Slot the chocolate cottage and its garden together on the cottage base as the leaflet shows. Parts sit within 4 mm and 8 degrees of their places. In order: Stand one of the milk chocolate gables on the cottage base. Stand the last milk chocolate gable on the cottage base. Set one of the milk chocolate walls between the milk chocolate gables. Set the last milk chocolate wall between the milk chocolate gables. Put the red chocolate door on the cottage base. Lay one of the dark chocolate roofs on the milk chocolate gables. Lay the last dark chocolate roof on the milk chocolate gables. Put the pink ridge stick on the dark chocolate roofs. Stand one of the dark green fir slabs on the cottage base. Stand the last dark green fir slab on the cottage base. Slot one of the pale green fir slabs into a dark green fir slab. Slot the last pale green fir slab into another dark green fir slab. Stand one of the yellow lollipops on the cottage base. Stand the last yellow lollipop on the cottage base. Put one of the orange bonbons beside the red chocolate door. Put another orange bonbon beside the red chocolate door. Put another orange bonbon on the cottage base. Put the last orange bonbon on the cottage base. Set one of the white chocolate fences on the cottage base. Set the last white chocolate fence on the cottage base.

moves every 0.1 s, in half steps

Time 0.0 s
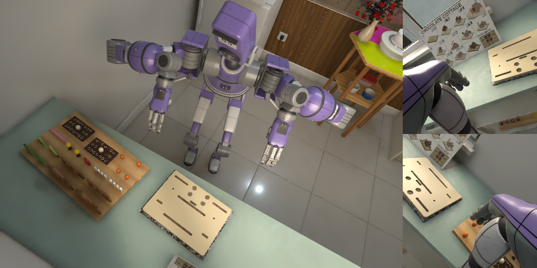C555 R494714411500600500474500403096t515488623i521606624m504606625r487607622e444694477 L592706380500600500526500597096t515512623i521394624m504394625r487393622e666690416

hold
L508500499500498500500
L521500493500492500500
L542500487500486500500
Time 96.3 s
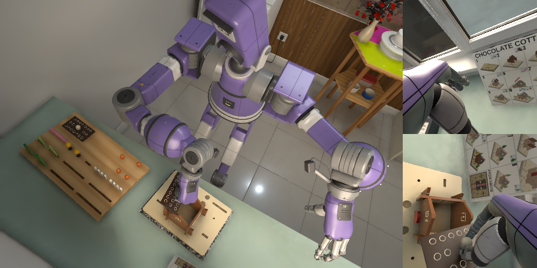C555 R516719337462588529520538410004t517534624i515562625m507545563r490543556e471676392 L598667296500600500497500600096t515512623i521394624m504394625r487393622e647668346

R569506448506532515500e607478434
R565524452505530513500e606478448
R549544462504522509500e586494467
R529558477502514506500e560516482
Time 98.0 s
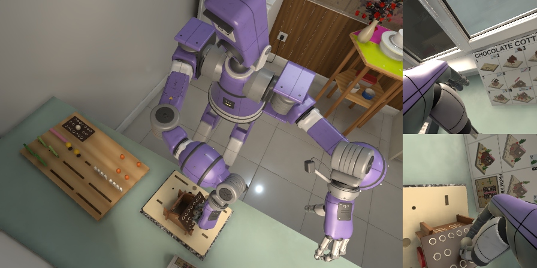C555 R531732326457580542500547412005t517534624i515562625m507545563r490543556e498676379 L598667296500600500497500600096t515512623i521394624m504394625r487393622e647668346

R500500500500498500500
hold
hold
hold
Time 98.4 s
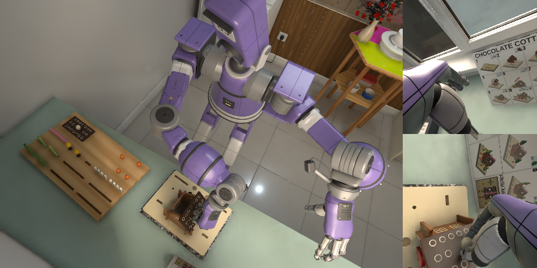C555 R531732326457580542500547412005t515534624i515562625m507545563r490543556e498676379 L598667296500600500497500600096t515512623i521394624m504394625r487393622e647668346

R498502501498502501500
R498504501496506502500
R499506503
R501508502
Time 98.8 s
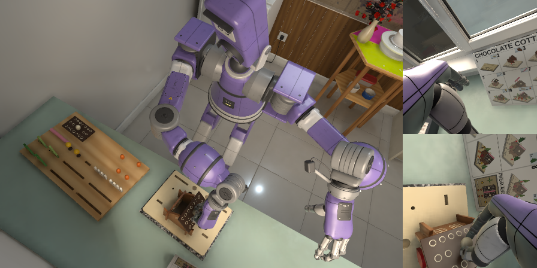C555 R531733326458580542498545411005t515534624i515562625m507545563r490543556e497677379 L598667296500600500497500600096t515512623i521394624m504394625r487393622e647668346

R500510500
R502510499
hold
hold
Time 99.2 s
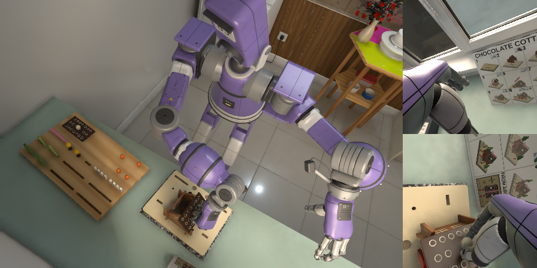C555 R531735326458580542498545411005t515534624i515562625m507545563r490543556e498678380 L598667296500600500497500600096t515512623i521394624m504394625r487393622e647668346

hold
Rt500506499i501494499
Rt500501500i500499500
Rt500499500i500501500
Rt500498500i500501500
Rt500498500i500502500
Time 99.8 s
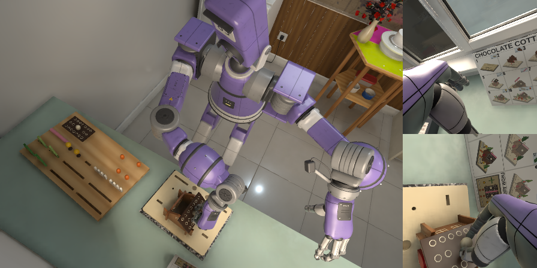C555 R531735326458580542498545411007t515532624i515564625m507545563r490543556e498678380 L598667296500600500497500600096t515512623i521394624m504394625r487393622e647668346

Rt500497500i500502500
Rt500497500i500503500
Ri500501500
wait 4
R500496500
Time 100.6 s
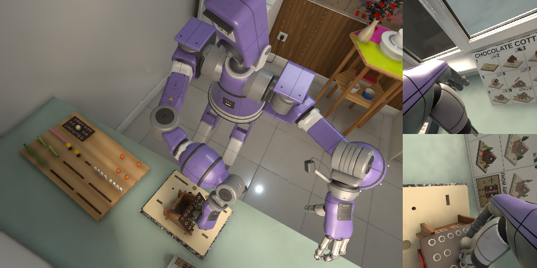C555 R531735326458580542498545411012t515529624i515566625m507545563r490543556e498678380 L598667296500600500497500600096t515512623i521394624m504394625r487393622e647668346

R500488500
R498482501t500498500i500501500m500499504r500499503
R498482501i500502500m500499506r500499505
R500488500t500498500m500500506r500499505
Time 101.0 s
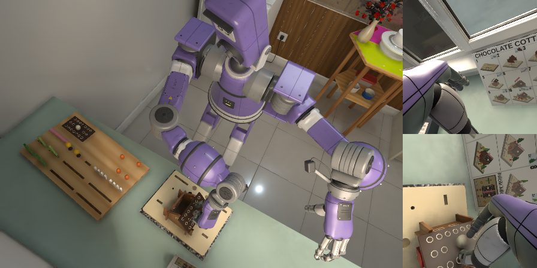C555 R531732326458580542498545411013t515527624i515567625m507544566r490542558e497676379 L598667296500600500497500600096t515512623i521394624m504394625r487393622e647668346

R502494499t500498500m500500502r500499505
Rm499500502r500499505
Rm499500502r500499504
hold
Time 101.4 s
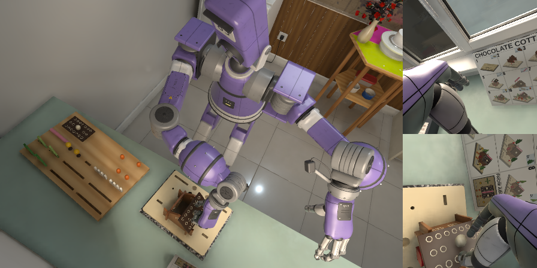C555 R531731326458580542498545411015t515526624i515568625m506544570r490540565e497676379 L598667296500600500497500600096t515512623i521394624m504394625r487393622e647668346

R498492501t500502500i500497499m500500504
R498476501t501506499i501493498m500499502r500500499
R488458507498504501500t500501500i500498500m500500503r500500501
R473442520496512502500t500504499i500496499m501500500r500500499e466454506
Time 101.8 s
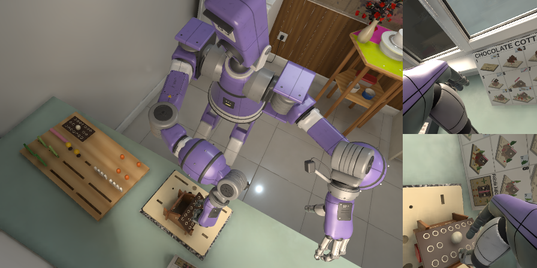C555 R530726327458580542497545411009t515529623i516564624m506543573r490540565e496674379 L598667296500600500497500600096t515512623i521394624m504394625r487393622e647668346

R450444536496522502500t500497501i499503501m500500501r500500501e441446515
R426464552494530502500i499503501m500500501e423454527
R413490562492536501500e411468541
R408510566493538503500e410484550
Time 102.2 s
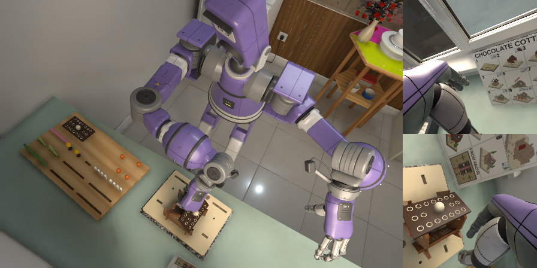C555 R516718337466582545478540411013t515527624i515567626m506544574r490540566e480664385 L598667296500600500497500600096t515512623i521394624m504394625r487393622e647668346

R410520565493538503500e423484549
R411524567493538505500e425486555
R413524566493536505500e436480554
R412526564495536504500e441486557
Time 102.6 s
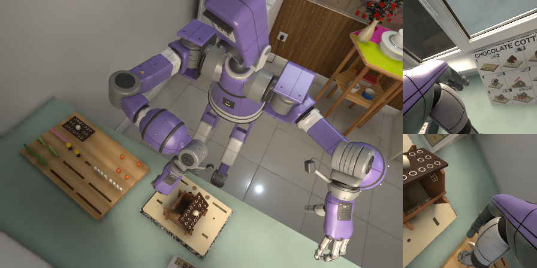C555 R497723351476584548453533418014t515526624i515567626m506544574r490540566e463661397 L598667296500600500497500600096t515512623i521394624m504394625r487393622e647668346

R412524564495538504500e440500564
R411524567494538507500e443510567
R410524565495536509500e448510569
R412524564495536509500e456510568
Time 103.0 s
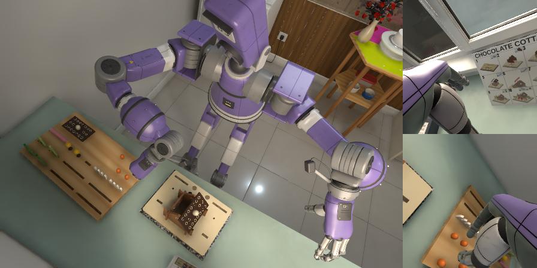C555 R478728365487586549431527433014t515526624i515567626m506544574r490540566e451661412 L598667296500600500497500600096t515512623i521394624m504394625r487393622e647669346

R414526564497536508500e460512571
R411526567497538508500e463512574
R413524566497536508500e471512570
R414522564497536510500e476512568
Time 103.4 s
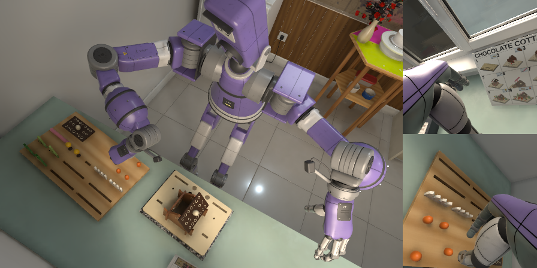C555 R459734379495587549414521454014t515526624i515567626m506544574r490540566e442664427 L598667296500600500497500600096t515512623i521394624m504394625r487393622e647669346

R412524564497538510500e479510569
R414526565497536510500
R414524565499536509500
R414524564500534511500
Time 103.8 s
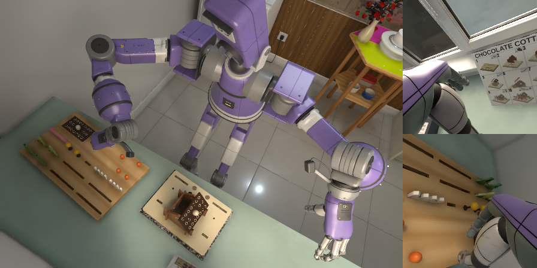C555 R440739394504588547403514481014t515526624i515567626m506544574r490540566e438667443 L598667296500600500497500600096t515512623i521394624m504394625r487393622e647669346

R414524564500536511500
R412524564500536511500e497502545
R413524566502536510500
R414524565502536510500
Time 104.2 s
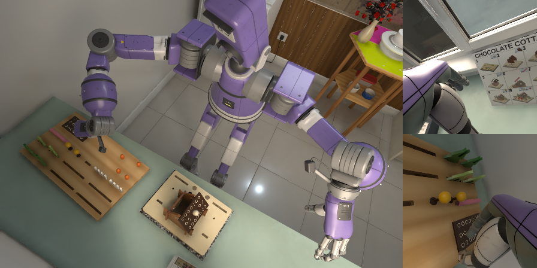C555 R421745407510588546401507508014t515526624i515567626m506544574r490540566e438668452 L598667296500600500497500600096t515512623i521394624m504394625r487393622e647668346

R417526562502534510500
R423520555501530508500
R438516545503524507500
R460510529502516506500
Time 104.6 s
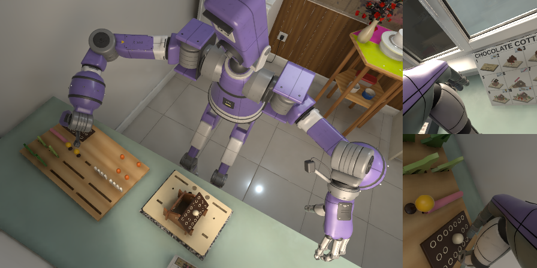C555 R405749420516588545405502531014t515526624i515567626m506544574r490540566e438671456 L598667296500600500497500600096t515512623i521394624m504394625r487393622e647669346

R478506515502510504500
hold
hold
hold
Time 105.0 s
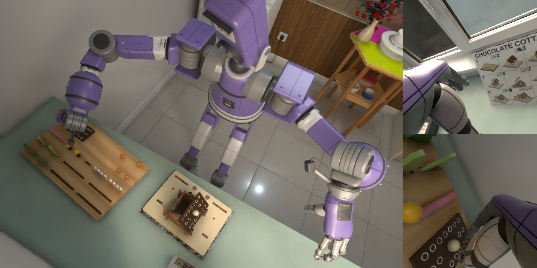C555 R402750422517588545406500535014t515526624i515567626m506544574r490540566e438672455 L598667296500600500497500600096t515512623i521394624m504394625r487393622e647668346

hold
R500514500
R500526500498498501500
R502530499
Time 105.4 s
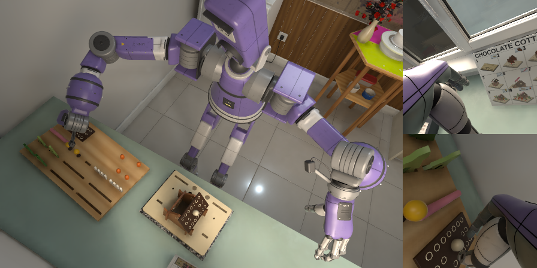C555 R402753421516588544406500534014t515526624i515567626m506544574r490540566e438673455 L598667296500600500497500600096t515512623i521394624m504394625r487393622e647669346

R502526499
R500516500
hold
hold
Rt500504500i500496500
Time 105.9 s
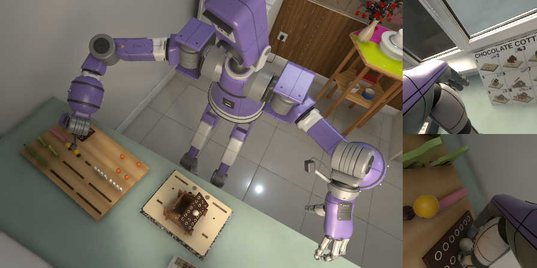C555 R402757421516588544406500534014t515526624i515567626m506544574r490540566e438674454 L598667296500600500497500600096t515512623i521394624m504394625r487393622e647668346

Rt499506500i500494500
Rt500506500i501494500
Rt500505500i501494500
Rt500501500i500498500
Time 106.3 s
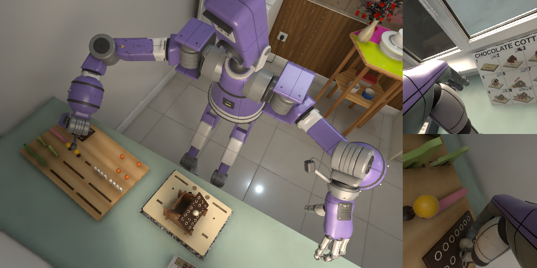C555 R402757421516588544406500534006t515532625i516562626m506544574r490540566e438674454 L598667296500600500497500600096t515512623i521394624m504394625r487393622e647668346

Rt501505498i501493498m500500499r500500499
Rt501510497i502489496m500500497r500500497
Rt501513496i502487495
Rt501513496m500500497r500500497
R500494500t501514496m500500497r500500497
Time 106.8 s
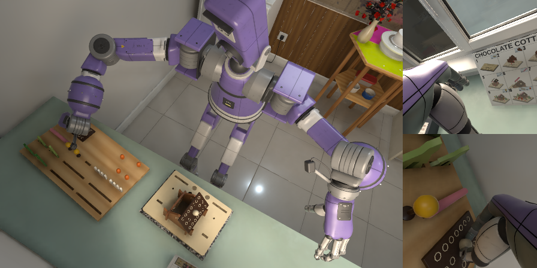C555 R402757421516588544406500534005t515532624i516560625m507544571r490540563e438674454 L598667296500600500497500600096t515512623i521394624m504394625r487393622e647669346

R500488500i502488496m500500497r500500497
R500486500m500500497r500500497
R500488500
R500492500m500500497r500501497
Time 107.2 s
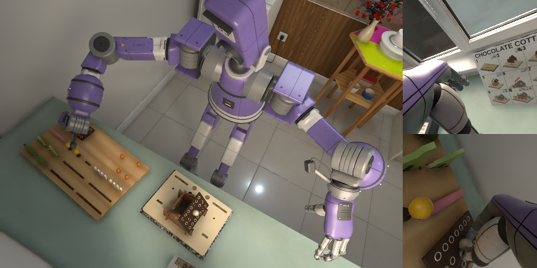C555 R402754421516588544406500534004t515532624i516560625m507544568r490540559e438674455 L598667296500600500497500600096t515512623i521394624m504394625r487393622e647668346

R500496500
Rm500500497
Rm500500497r500501499
R500498500
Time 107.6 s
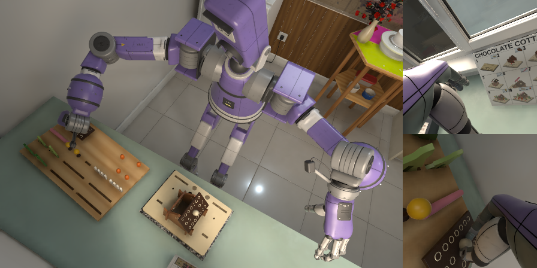C555 R402754421516588544406500534005t515532624i516560625m507544564r490542557e438673455 L598667296500600500497500600096t515512623i521394624m504394625r487393622e647669346

R501486497
R507470491498496501500m500501499r499501499
R522458474494490502500
R540454455493482503500
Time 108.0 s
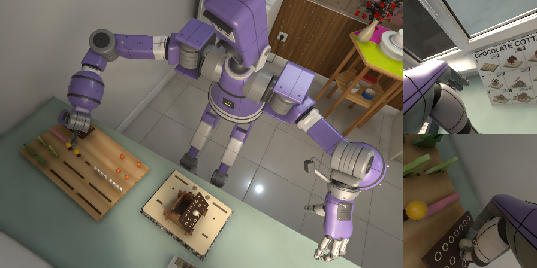C555 R404748419513589543405500531005t515532624i516560625m507545562r489543556e438671457 L598667296500600500497500600096t515512623i521394624m504394625r487393622e647669346

R553460439490476506500e499482492
R563470427488472507500
R569478420487468505500
R569486422486468503500
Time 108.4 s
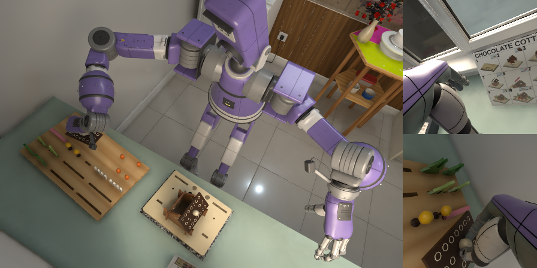C555 R417741403501593536401497510005t515532624i516560625m507545562r489543556e438669454 L598667296500600500497500600096t515512623i521394624m504394625r487393622e647668346

R571488421484468504500e501496465
R569488422484468502500e502494462
R573488420483468501500e503496460
R573488425483468501500e505498459
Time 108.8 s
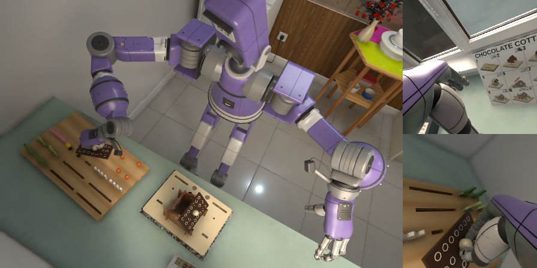C555 R433739386491597523401494486005t515532624i516560625m507545562r489543556e438668445 L598667296500600500497500600096t515512623i521394624m504394625r487393622e647668346

R573488431483468501500e506498461
R576486432483466501500e507498460
R579488435484466498500e508502462
R579488439483468496500e509502464
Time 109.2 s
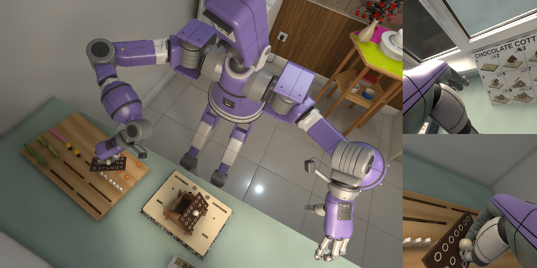C555 R449736370487599509408491463005t515532624i516560625m507545562r489543556e440668437 L598666296500600500497500600096t515512623i521394624m504394625r487393622e647668346

R582490442483468496500e509502464
R584488446483466496500e511500463
R585488450484466493500e512502465
R585488454484468493500e510504468
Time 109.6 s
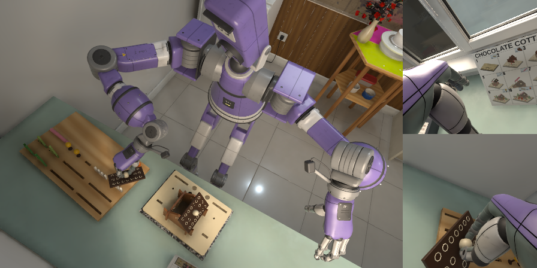C555 R465734359489599495418488445005t515532624i516560625m507545562r489543556e442668428 L598667296500600500497500600096t515512623i521394624m504394625r487393622e647668346

R587488458484468492500e513504469
R590488461485466491500e513504469
R590488461485466491500e515506468
R590490461485466491500t503514496e515508468
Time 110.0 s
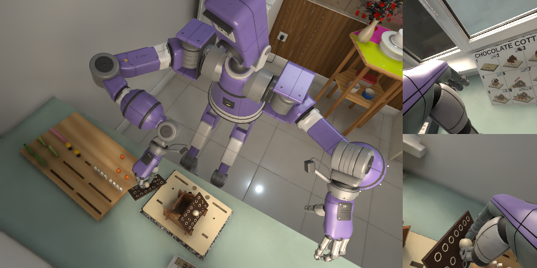C555 R487731349499598481435485426005t515532624i516560625m507545562r489543556e445669421 L598667296500600500497500600096t515512623i521394624m504394625r487393622e647668346

R592490462487466488500e519508466
R591494463488466487500e519512466
R581498465489470489500e516516472
R568504472492476490500e514518477
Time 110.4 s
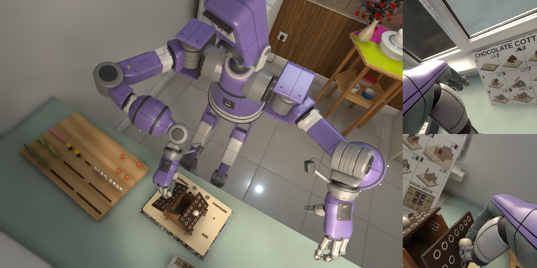C555 R507730341512596474453483413005t516533624i516560625m507545562r489543556e450672413 L598667296500600500497500600096t515512623i521394624m504394625r487393622e647669346

R544510480492484492500e511512485
R524518490496490495500
R507512497
hold
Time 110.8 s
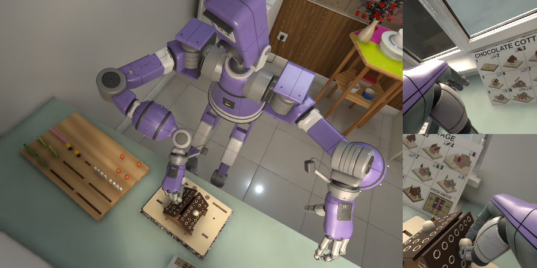C555 R514732338518595472460481410005t516533624i516560625m507545562r489543556e452674411 L598667296500600500497500600096t515512623i521394624m504394625r487393622e647668346

hold
hold
R500500500497498499500
R498502501497494499500
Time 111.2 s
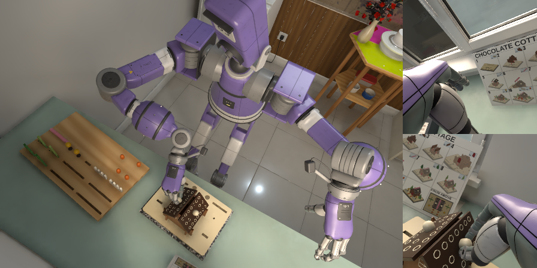C555 R514732338518594472461480410005t516533624i516560625m507545562r489543556e451675411 L598667296500600500497500600096t515512623i521394624m504394625r487393622e647668346

R499504503497492499500t501514496
R498506501
R500510500497498499500
R500510500
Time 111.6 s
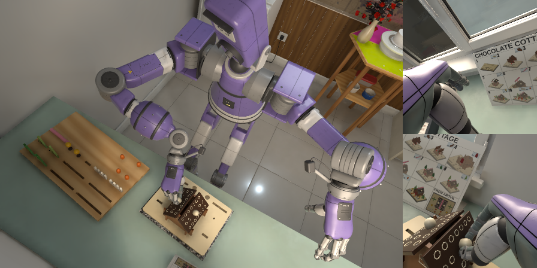C555 R514734338520594471464479409005t516533624i516560625m507545562r489543556e450676413 L598667296500600500497500600096t515512623i521394624m504394625r487393622e647668346

R500508500
hold
R500500500
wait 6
Rt500508498i501492498
Rt500501500i500499500
Rt500499500i500501500
Rt500499500i500501500
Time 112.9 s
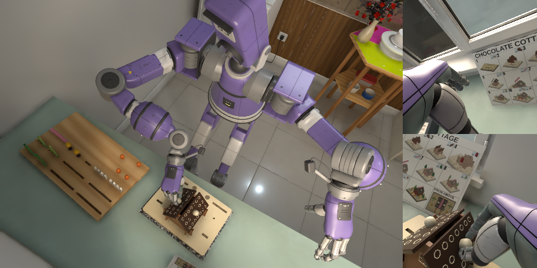C555 R514734338520593471464479409008t516531625i516562626m507545562r489543556e450677413 L598667296500600500497500600096t515512623i521394624m504394625r487393622e647668346

Rt500498500i500502500
Rt500498500
Rt500494500i500506500m500499503r500499503
Rt500495500m500499504r500499505
Rm500499508r501499505
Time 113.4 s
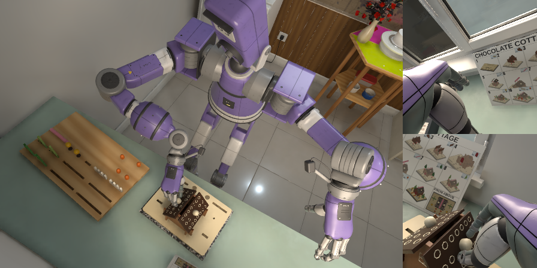C555 R514734338520593471464479409015t515525625i516568626m507544566r489542559e450677413 L598667296500600500497500600096t515512623i521394624m504394625r487393622e647668346

Rm500499507r501499505
Rm499500506r500499505
Rm499500502r500499504
R500498500m500500502
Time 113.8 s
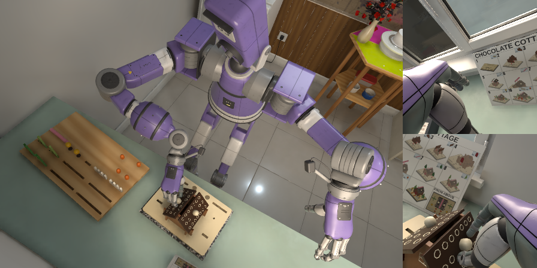C555 R514734338520593471464479409016t515525625i516569626m506543572r490540565e450677413 L598667296500600500497500600096t515512623i521394624m504394625r487393622e647668346

R500490500i499500499m500500502
R500484500r500500501
R500482500
R500484500
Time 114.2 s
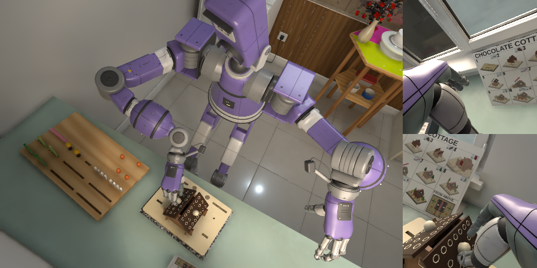C555 R514731338520593471464479409016t515525625i515569625m506543574r490540566e450675413 L598667296500600500497500600096t515512623i521394624m504394625r487393622e647668346

hold
hold
hold
R489492500501500502500t500504500i500497501
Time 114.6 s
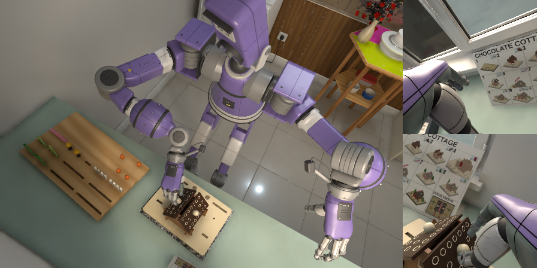C555 R514731338520593471464479409016t515525625i515569625m506543574r490540566e450675413 L598667296500600500497500600096t515512623i521394624m504394625r487393622e647668346

R475486502503502503500
R450488503505504507500t500502500i500498500
R426494504506504508500t500506498i501494498m500500499r500500499e476472540
R409502505508504510500t500501500i500498500m500501500r500499500e474470547
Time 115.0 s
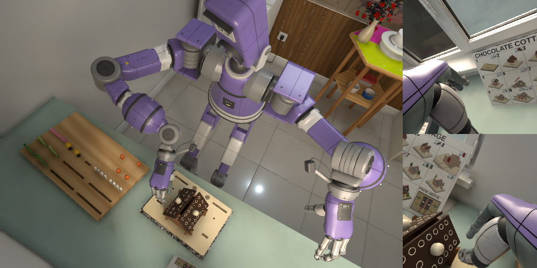C555 R501728339514595474463480409007t516531624i516564625m506543574r490540566e446670419 L598667296500600500497500600096t515512623i521394624m504394625r487393622e647668346

R400504504509506511500r500499500e477476549
R396508506509508511500m500500501r500500501e480482547
R397510508509508511500r500501500e483484544
R399510507509506511500
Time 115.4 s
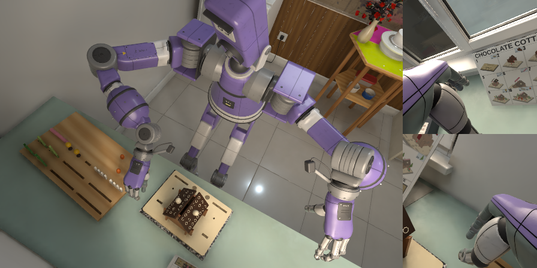C555 R478731340505598480460483410010t515529625i515565626m506543574r490540566e442666429 L598667296500600500497500600096t515512623i521394624m504394625r487393622e647668346

R397510508511506511500
R396508510511506511500
R398510516512506513500e492488529
R401512523510508513500e493488531
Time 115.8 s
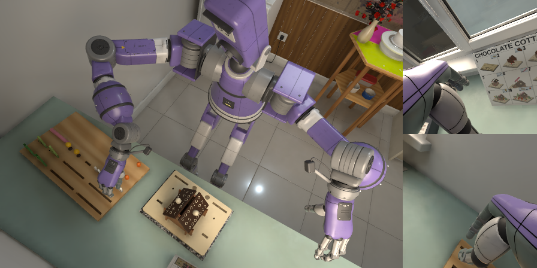C555 R456733343495599488457487411010t515529625i515565626m506543575r490541566e440664436 L598667296500600500497500600096t515512623i521394624m504394625r487393622e647668346

R402510530510508513500e493492535
R406510539511506511500e494494537
R409512546511508511500e495496535
R412512554512508513500
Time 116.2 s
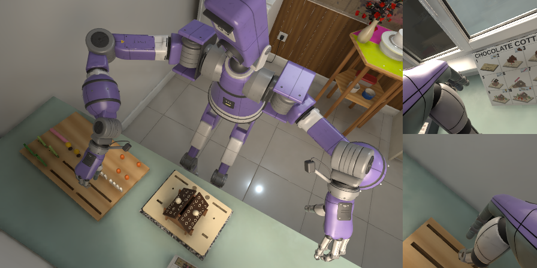C555 R435735352487599496453490412010t515529625i515565626m506543575r490541566e438663444 L598667296500600500497500600096t515512623i521394624m504394625r487393622e647668346

R418512559512508513500
R423510566511506511500
R428512571511506511500
R434512577511506511500e500500548
